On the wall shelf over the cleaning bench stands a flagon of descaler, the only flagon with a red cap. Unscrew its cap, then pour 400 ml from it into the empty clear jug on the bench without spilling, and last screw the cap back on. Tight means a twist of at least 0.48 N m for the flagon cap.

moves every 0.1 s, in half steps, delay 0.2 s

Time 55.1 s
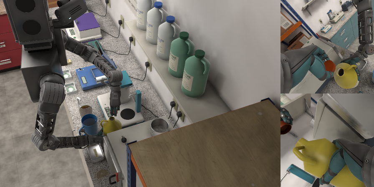C546 R456917569562504579579500438096t509489622i521617617m504616620r488617615e371852501 L462868568500600500495500600037t516480624i524428625m505429625r489457556e415834666

R498512501496500501500t496541500i501478507m500487502r500496501
Rt497514502i500493503m500495501r500499500
Rt499499499i499501499m499501499r500501499
Rt498496498i499502498m499503498r499503498
Rt496494497i499503497m499504497r499504497
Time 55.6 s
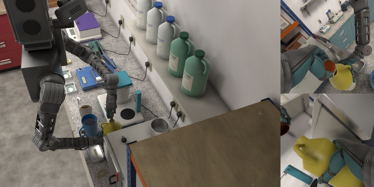C546 R457919566562506578578501438096t513489622i522618617m505617620r489617615e371852501 L456873565500600500495500600037t516480624i524428625m505428625r489457556e412836666

R493506504t499485493i499509492m499510491r499509493
Rt502483490i499510491m499511489r499510491
Rt503486491i500508493m499506494r499506495
R499502498500500500500t503493494i500502499m500500499r500501499
Ri501496504m500498502
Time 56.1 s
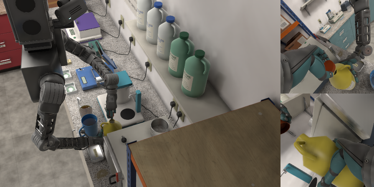C546 R456920567562507578579500438096t512474615i521628608m504628611r488627608e371852501 L456873566500600500495500600037t515480624i524428625m505428625r489457556e412836666

R500500500m500498502r500499501
Rm500499501
Ri500499501
Lt505449476
hold
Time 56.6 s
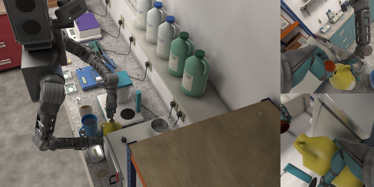C546 R456920567562507578579500438096t515467609i521627609m504628611r488628607e371852501 L456872566500600500495500600037t515480624i524428625m505428625r489457556e413836666

hold
L504510499
L505520496
L507528494
L509532493
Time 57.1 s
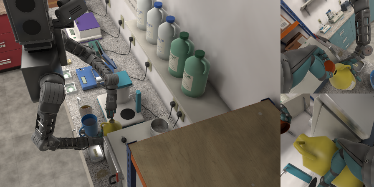C546 R456920567562507578579500438096t515467609i521627609m504627611r488628607e371852501 L457873566500600500495500600037t514480624i524428625m505428625r489457556e412836666

L507532496
L505530496
L502526499
L500520500
L500510500
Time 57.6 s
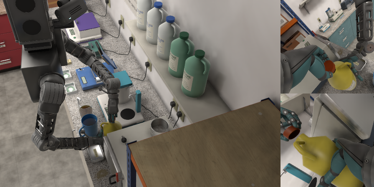C546 R456920567562507578579500438096t515467610i521627609m504627611r488628607e371852501 L459881564500600500495500600037t514480624i524428625m505428625r489457556e412838664

hold
hold
hold
hold
hold
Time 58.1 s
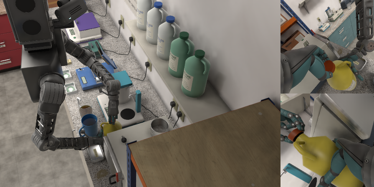C546 R456920567562507578579500438096t515467609i521627609m504627611r488628607e371852501 L459884564500600500495500600037t514480624i524428625m505428625r489457556e411839663

L496502501
L492504500
L492506500
L496508499
L500510500
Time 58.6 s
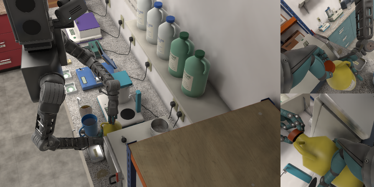C546 R456920567562507578579500438096t515467609i521627609m504627611r488628607e371852501 L458884564500600500495500600037t514480624i524428625m505428625r489457556e410839663

L500510500
L500500500
hold
hold
hold
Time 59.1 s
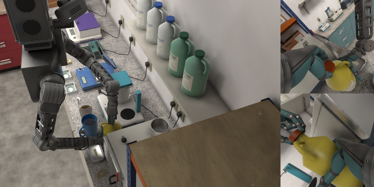C546 R456920567562507578579500438096t515467609i521627609m504627611r488628607e371852501 L457885564500600500495500600037t514480624i524428625m505428625r489457556e410839664

hold
hold
hold
L501498502
L502496501
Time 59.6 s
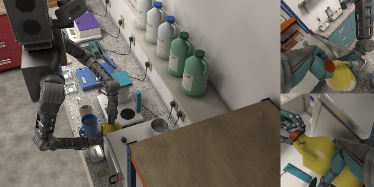C546 R456920567562507578579500438096t515467609i521627609m504627611r488628607e371852501 L457885564500600500495500600037t514480624i524428625m505428625r489457556e410839663

L506496500
L508498498
L504504499
L502510501
L500512500
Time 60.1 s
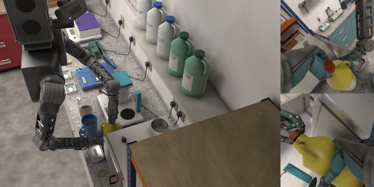C546 R456920567562507578579500438096t515467609i521627609m504627611r488628607e371852501 L459885564500600500495500600037t514480624i524428625m505428625r489457556e411839663

L500510500
L500512500
L498512501
L500510500
L500500500
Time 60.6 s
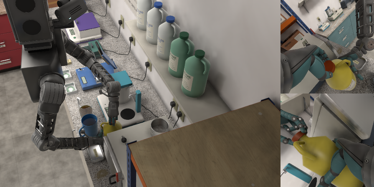C546 R456920567562507578579500438096t515467609i521627609m504627611r488628607e371852501 L459888564500600500495500600037t514480624i524428625m505428625r489457556e410839663

hold
hold
hold
hold
hold
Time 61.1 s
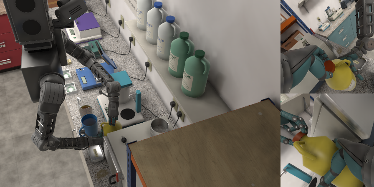C546 R456920567562507578579500438096t515467609i521627609m504627611r488628607e371852501 L459888564500600499495501600037t514480624i524428625m505428625r489457556e410840663

R501500498 L500500500502522499500
R505500496t500502502i500495504m500495504r500495504 L500500500502548501500
R507500496t500505504 L501500502502576501500
R506500498i500495504m500495504r500495504 L501500502502596499500
Ri500495504m500495504r500495504 L501500502502606499500
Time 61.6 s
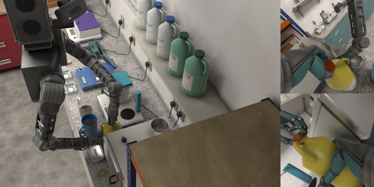C546 R456920566562507578579500438096t515467610i521627610m504627611r488628607e371852501 L459888564500600500506500600037t514480624i524428625m505428625r489457556e414838661

Ri500495504m500495504r500496504 L501500502502606499500t508449475i496529490
R500500500t500501501i500495504m500495504r500495504 L499500502502606499500
Rt500502501i500500499m500495503r500495504 L498498501502608499500e555442416
Rt500503501i500501499m500495503r500494504 L498498501502608499500e554430418
Rt500504502m500495503r500494504 L500500500500606500500
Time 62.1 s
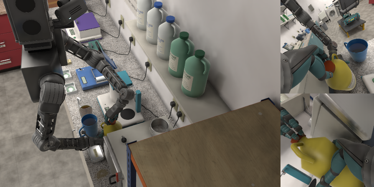C546 R457920566562507578579500438096t515472614i521619616m504618619r488619614e372852501 L459888564501600500588499548037t515480624i524428625m505428625r489457556e430827644

Rt500504503m500499500r500498501 L500500500500606500500
Rt500504503m500501499 L498498501500606500500
Rt500504503r500500499 L500498500500606500500e500488454
Rt500504502 L500500500500608500500e490506472
L501500498499608498500t504449475e489516491
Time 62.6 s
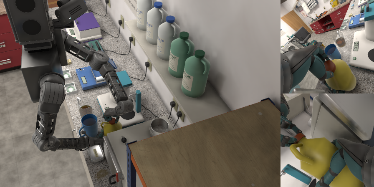C546 R457920566562507578579500438096t515478617i521620615m504616620r488615618e372852501 L458888565500600500588500452037t517480624i524428625m505429625r489457556e438814623

Rt500502501 L501500498499606498500e488522510
L501500498500606500500e490526524
L499500496498606501500e490526538
Rt500505501i500494503m500496501r500498501 L499500496498606501500e488528553
Rt501526505i499484506m500490502r500495502 L499502496498608501500e485532565
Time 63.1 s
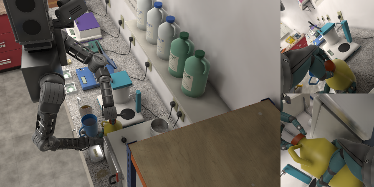C546 R457920566562507578579500438096t515482620i521620615m504617620r488615617e371852501 L459888565500600501507501400037t517480624i524427625m505428625r489457556e436818622

Rt502547504i499474508m500483503r500492503 L498502494498608501500t503449476e482532576
Rt502550501i499474506m500483503r500492503 L498500494496604501500
Rt501550501i499474506m500483503r500492503 L498500492496592501500e534446561
Rt501550500 L498500494497574503500e542428544
Rt500550500r500492502 L496500495497554503500
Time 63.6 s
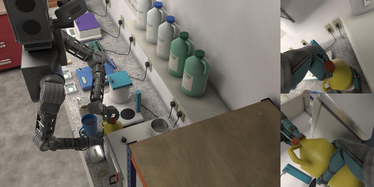C546 R457920566562507578579500438096t516487621i521614618m504614620r488613618e372852501 L459888566500600501427501432037t514480624i524427625m505428625r489457556e434822639

Rt499550500 L497502497499538502500
L497502497499534502500
L498502494497532503500
Rt497550500i500475506r501493502 L497502497499532502500
L496502495499532502500
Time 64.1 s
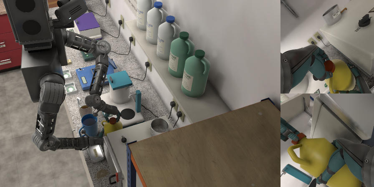C546 R457920566562507578578500438096t518487622i520614618m503613621r487612618e371852501 L459888565500600501401501484037t515480624i523427625m505428625r489457556e441810647

L496504495499526502500
Rt495550499m501483503 L496504495497518503500e495502518
L494504493497514503500
L495504495499512502500t498449476
L495504495499512502500
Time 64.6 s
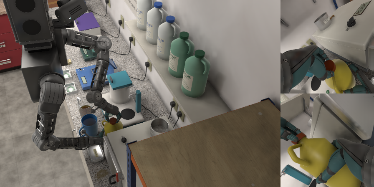C546 R458920566563507578578500437096t518488622i521614618m504614621r487612618e371852501 L460888565500600501400500507037t520480624i522427625m504429625r489457556e442806652

Rt494549499i501474506r501493502 L495504495499512502500t496449476
L496504493499514502500
L496504493497514503500
Rt494549499m501482503 L496504495497514503500t495449476i498530490
L495504495499514502500
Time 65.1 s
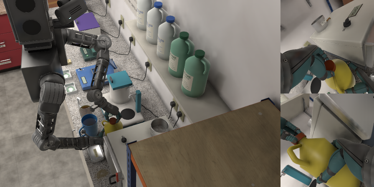C546 R457920566563507577578500437096t517488622i521614618m504614621r488612618e371852501 L459888565501600502401500516037t520480624i522427625m504430625r489457556e442804653

L494504493499514502500
L494504493499514502500t494449476
Rt495550498i500472507m500479504 L494504493497514505500
Rt496551497i500471507m500478504 L495506495499514504500
L494506493499514502500t493449475
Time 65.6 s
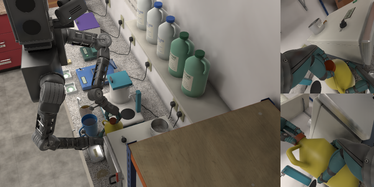C546 R457920566563507577577500437096t515489623i522614618m505613621r488612618e371852501 L460888565501600501403501525037t520480624i522427625m504429625r489457556e442802655

L494506493497514503500
L494506493497516505500
L494508493499516504500
L492508494499516504500
L493508496499514504500
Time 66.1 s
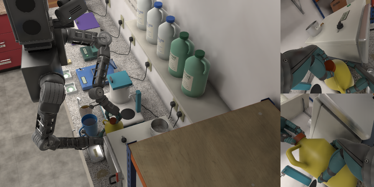C546 R458920566563506577577500436096t515491623i522613619m505613622r488612618e371852502 L460888565501600501406501535037t518480624i522427625m504429624r489457556e443800657

L493508496499514504500
Ri499470507r500493502 L492508494499516504500t497450476m502523491e495506512
L492510494499516504500e494510514
L493510496499516504500e493508512
L493510496499524504500i498530489m501521492e492506517
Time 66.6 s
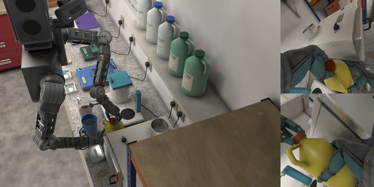C546 R458920567563506577577501436096t516491623i522614619m505613622r488611618e371852502 L460887565501600501410501545036t515480624i522427625m504430624r489457556e443799658

L493510496499532504500e490506524
L491510496500534506500t511462483i497529489m499516494e490506524
Rt503553497i496471505m498482502r499495502 L491506498499534504500t516483493i498521493m498517493e496494516
L493504498499532502500m497519492
L491504498499532502500t516483491i500518493m499521490
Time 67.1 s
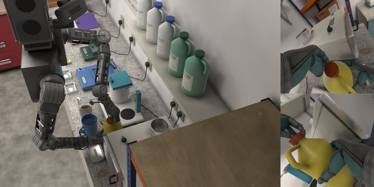C546 R456919567562506578578500438096t513489623i525611620m507611623r489610619e371852501 L460888565501600501420500560000t502445610i521442621m508442621r489457556e441800663

L489504499499526504500t514481489i500519492m501525487e504482505
L488506501499514504500t512481488i498518492m498526486
Lt511482488m498528485
Lt510483489i498516493m498528484
Lt509487493i498514494m499526485r500499499
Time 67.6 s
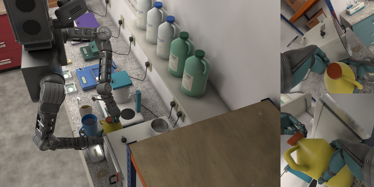C546 R456920568562507578579498438096t512489623i525610621m506611623r488610619e371852502 L460888565501600501439500580000t510440612i521451621m506440626r489457556e442795664

R499500498500500500500 L499500498500500500500t508493497i499511495m498524487r500499498
Lt506499502i499508497m498521490
Rm498481502r500493502 Lt505505505i499501500m499518492r500499498
Lt503511507i500496502m497515494r500499498
Lt502516509i501494503m496511496r500499498
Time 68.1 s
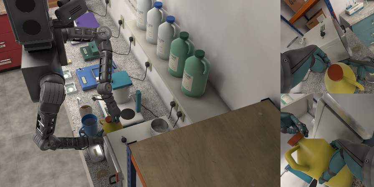C546 R456919568562506578579495438096t511490623i524611621m506611623r488611619e372852502 L461888564501600501440500580000t512438612i523456620m507440627r489456554e442795664

L498502501t502518508i502494502m498509496r500500501
R501502498 L503498503499498502500r500501504
R504502499502500506500 L512492507499496502500t503508503i500499501m499506497r500501505
R506502500 L520484511499490502500t505488494i497510496m498515491r500502505
R509504502500500506500 L522476512499482502500t506483491i496512495m499516490
